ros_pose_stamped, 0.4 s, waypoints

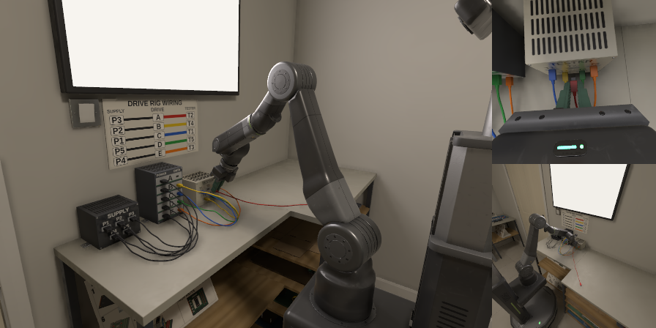R 646 -156 73, 50 0 -87, 1 -100 0, 13. Base. Camera -85 652 459, 56 -79 -25, -81 -59 2
pose: {position: {x: 0.6460, y: -0.1564, z: 0.0734}, orientation: {x: -0.967, y: -0.003, z: -0.256, w: 0.000}}
gripper: {position: 0.0128}
base: {forward: 0.0000, left: 0.0000, turn_left: 0.000}

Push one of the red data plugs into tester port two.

pose: {position: {x: 0.6502, y: -0.1555, z: 0.0734}, orientation: {x: -0.966, y: -0.003, z: -0.257, w: 0.000}}
gripper: {position: 0.0000}
base: {forward: 0.0002, left: 0.0000, turn_left: 0.001}
